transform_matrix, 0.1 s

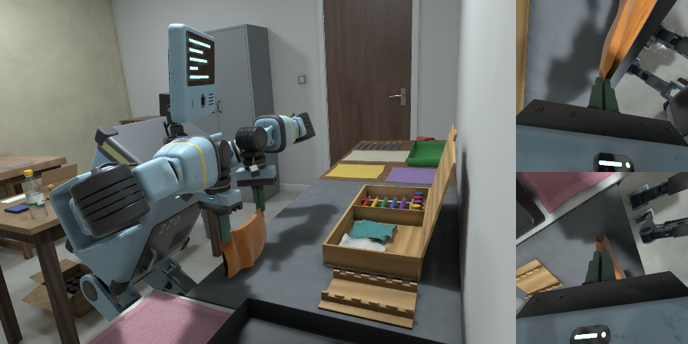R 351 -115 128, 3 -1 -100, -97 25 -3, 3. L 350 93 129, 4 0 -100, -97 -23 -4, 2. Base. Camera 821 -790 495, -45 86 -25, 89 45 -9
right matrix: -0.249 -0.968 0.028 0.351 -0.968 0.249 -0.011 -0.115 0.004 -0.029 -1.000 0.128; gripper: 0.003
left matrix: 0.230 -0.972 0.040 0.350 -0.973 -0.230 0.000 0.093 0.009 -0.039 -0.999 0.129; gripper: 0.002
base: 0.000 0.000 0.000

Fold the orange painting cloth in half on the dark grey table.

right matrix: -0.250 -0.968 0.034 0.335 -0.968 0.250 -0.007 -0.116 -0.001 -0.034 -0.999 0.128; gripper: 0.005
left matrix: 0.229 -0.972 0.047 0.333 -0.973 -0.229 0.005 0.093 0.006 -0.047 -0.999 0.129; gripper: 0.004
